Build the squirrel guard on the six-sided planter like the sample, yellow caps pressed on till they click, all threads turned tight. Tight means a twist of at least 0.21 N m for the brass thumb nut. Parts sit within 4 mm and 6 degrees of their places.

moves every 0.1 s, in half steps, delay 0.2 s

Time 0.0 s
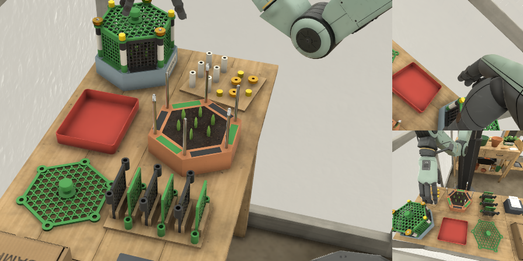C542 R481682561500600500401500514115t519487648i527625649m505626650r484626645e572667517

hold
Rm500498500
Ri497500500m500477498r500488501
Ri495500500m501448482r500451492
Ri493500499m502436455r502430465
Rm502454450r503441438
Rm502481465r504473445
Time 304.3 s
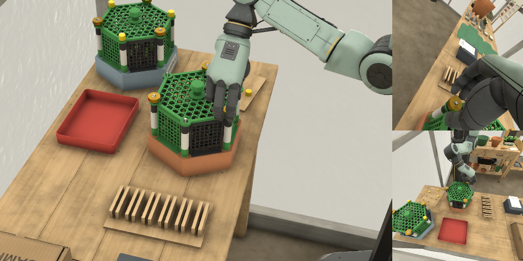C542 R526712506498600498467498406035t519529649i531583650m508583650r487548580e603668489

hold
Rt500503500i500497500m500497500
R498500498t500505500i500495500m500496500
Ri500495500m500496500
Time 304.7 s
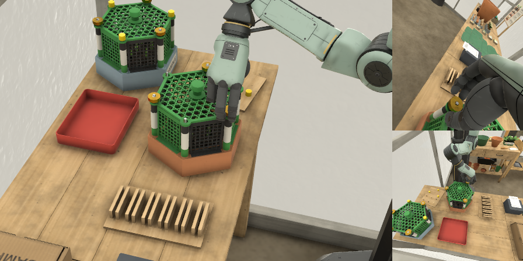C542 R527712506499600498469498405035t519529649i531583650m508583650r487548580e602667489

Rt500504500i500495500m500496500
R502500500500504500500t500504500i500496500m500496500
R500500500500512500500t500502500i500499500m500499500
R500500500500532500500t501510497i499497498m500497498r500501498
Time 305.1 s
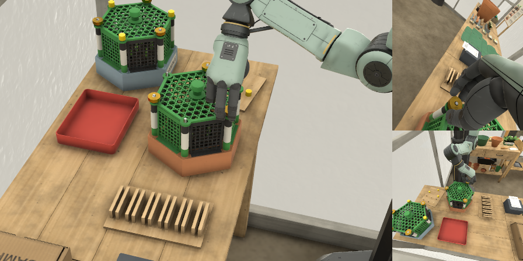C542 R526712506499600498469498405025t520534649i531578650m508579650r487548580e602667489

R502500500500554500500t502517495i499493498m499493497r500500496
R502500500500572500500t502517495i499493498
R502500498500584500500t502517495i499491497m500492497r500500496
R502500498500586500500i498491497r500500497
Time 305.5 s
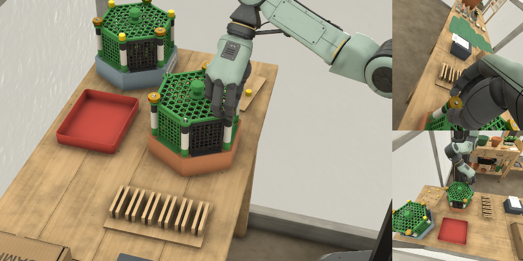C542 R526712506499600498447498415021t519537648i531576649m508577649r487549578e608669486

R502500498500582502500t503516496m500492498r500500497
R502498498502576502500t504515496i498492498r500501497
R502498498502570502500m500493498r500501497
R500500498500564502500t503513496i499492498r500501497
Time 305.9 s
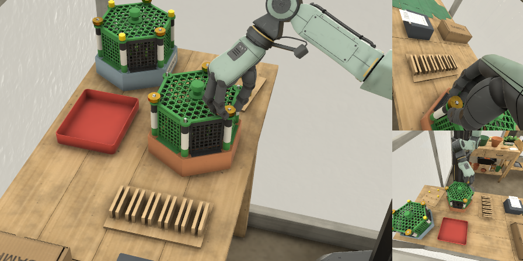C542 R527712506499600499407498464020t518537648i531575649m508576649r487548573e623673475

R500500498500560500500t502512497m500494498r500501497
R502500498502558500500t502511497i499493498m500495498
R500500500502556500500r500501498
R500500500502554500500t502510497i499494498r500502499
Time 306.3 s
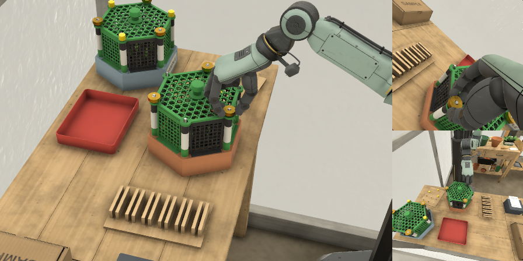C542 R527712506498600499401498514020t519537648i531576650m508576649r487550569e633673468

R502498500502552500500
R502500500500554500500m500496498
R500500498500556500500i498493498m500495498
R500498498500560500500
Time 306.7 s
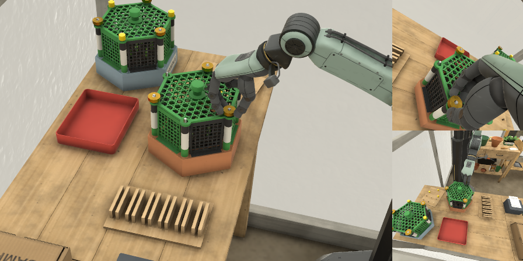C542 R527712505499600501415498553020t520537648i531576650m508577649r487552568e636673468

R500500500500562500500t501512497i498492498m499494498
R500500500500568498500t501513497
R500500500500574498500
R500500500500580498500t501512497
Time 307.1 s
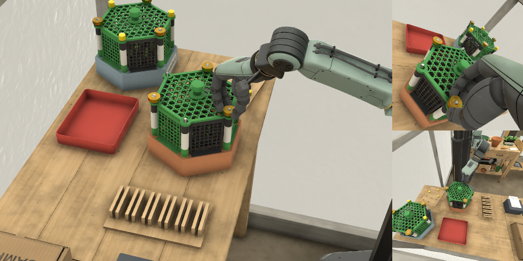C542 R526712505498600501447498585020t520537648i531576650m508576649r487552568e631674469

R500500500500584498500
R500500500500572498500t501511497i499493498m500496499
R502498500500554498500t501510497
R502498502500530500500
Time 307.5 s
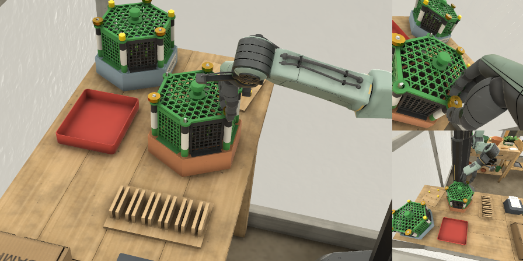C542 R526712505500600502506498600020t520537648i531576650m507576649r487552568e613672470

Rt500508498i498494499m501497499
Rt501509498
Rt501510498
R500500500500500500500m500498499
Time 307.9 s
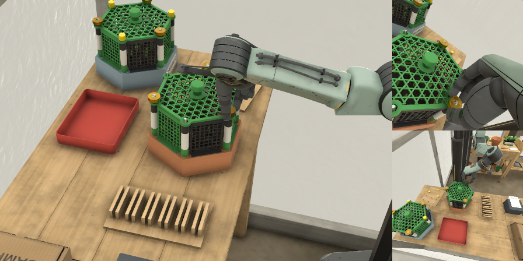C542 R526712505500600502531498595020t520536648i531575650m508575649r487552568e605670470

Rt500510497i499495498
hold
hold
Rt500509498
Rt500504499i500497499m500499499
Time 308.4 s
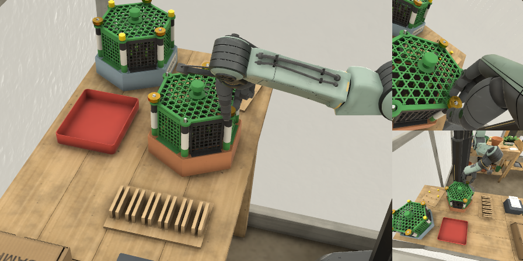C542 R526712505500600502531498595020t520536648i531576650m508576649r487552568e605670470

R502500500498496500500t500500501i500500501m500501500
R504498499498486498500t500499500i500501500
R502498500500472500500m500501500
R502500500500444500500t500499499i499501499m500501500
R502498500500420500500t500499500i500502500m500502500
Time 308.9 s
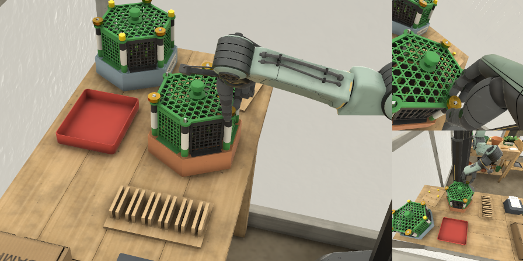C542 R526712505501600501524499597023t520534649i531577650m508577649r487552568e607671470

R502498500500416502500t500495500i500506500m500506500r500499501
R502498500500420502500t500494500m500505500r500498505
R500498500500428502500t500496500r500497508
R500500500500432502500r500497508
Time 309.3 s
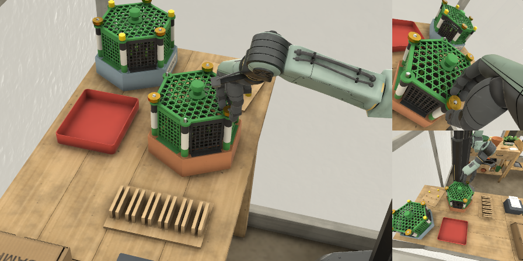C542 R527712505500600501468499595031t520531649i531581650m508581649r487551568e622673470

R500500500500436502500r500499506
R500500500500442502500r500500504
R500498500500444502500
R500500500500444502500
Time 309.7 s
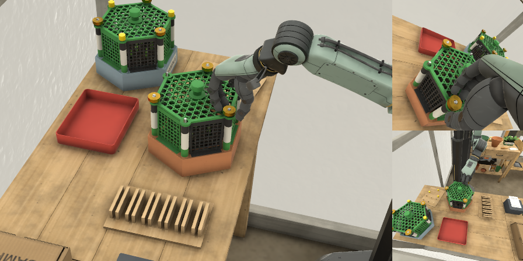C542 R527712505500600501425499567035t520528649i531583650m508583649r487548578e634673469

R500500502498446502500r500500501
R500500502498446500500
R500498502500444500500
R500500502500444500500
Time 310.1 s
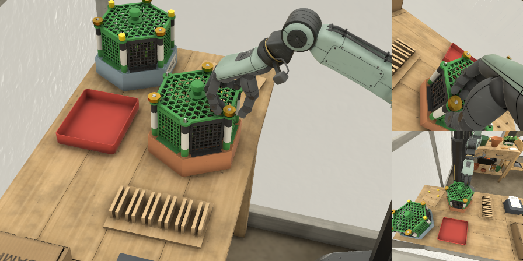C542 R527712505499600500404499530035t520528649i531583650m508583649r487549579e636673467

R500502500500440500500
R498500500500436500500
R500500502500430500500
R500500502500424498500
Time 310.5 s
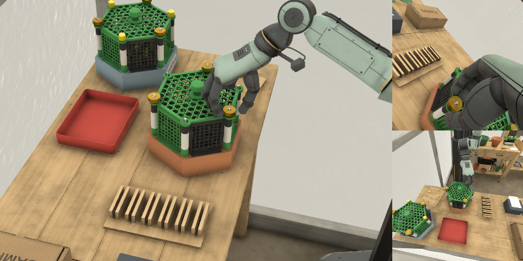C542 R527712505498600500401498484035t520528649i531583650m508583649r487549580e630673470

R500500502500418498500
R498500502500412498500
R498500500500414498500
R498500500500426498500
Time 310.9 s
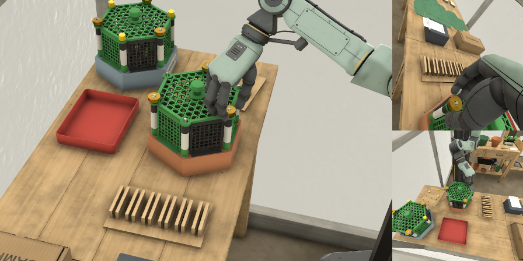C542 R527712506498600499428498431035t520528649i531583650m508583649r487549580e617672480

R500500498500448498500
R502498498500476498500
R502498500500494498500
R502500500
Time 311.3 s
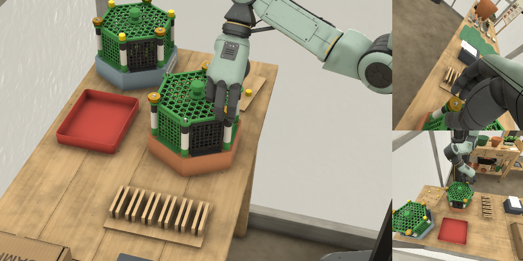C542 R526712506499600499468498405035t520528649i531583650m508583649r487549580e603668489

hold
R498502500t500503500i500497500m500498500
Rt500505500i500495500m500496500
R500502500m500496501
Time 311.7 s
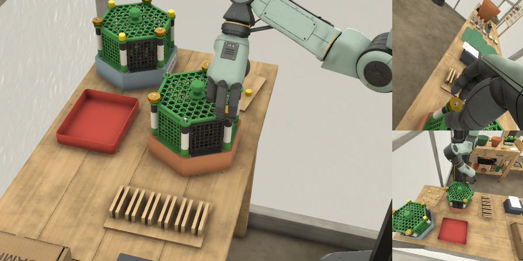C542 R527712506499600498469498405035t520529649i531583650m508583649r487549580e602667489

Rt500504500i500495500m500496500
R500500500500502500500t500504500i500496500m500496500
R500500500500506500500t500504500m500496500
R500500500500520500500t500502499m500499499
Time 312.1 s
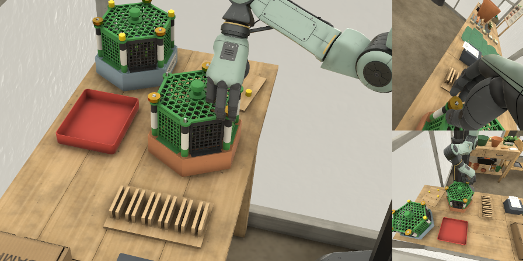C542 R527712506499600498469498405025t520534649i531577650m508578650r487549580e602667489

R502500500500540500500t500510497i499496499m500496498r500500497
R502500498500560500500t501516495i498493498m500493497r500500496
R502500498500578500500t502512497i499494498m500494498
R502500498500586502500t502513497i499494498r500500497
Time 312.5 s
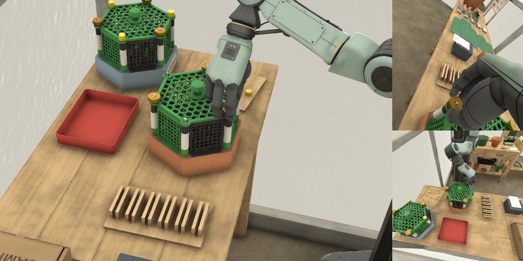C542 R527712506500600498448498415021t519536648i531576650m508577649r487549578e606669487

R500498498500586502500t502514496m500494497r500500497
R500498498500580502500r500500497
R500498500502572502500t502513496m500494498r500501497
R500498500502566500500r500501497
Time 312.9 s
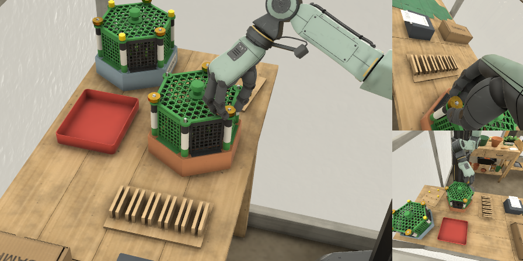C542 R527712506499600499407498463020t519537648i531575650m508577649r487549574e621673476

R500498500502562500500
R500498500502560502500t502512497i499493498r500501497
R500498500500556502500
R500498500500554502500
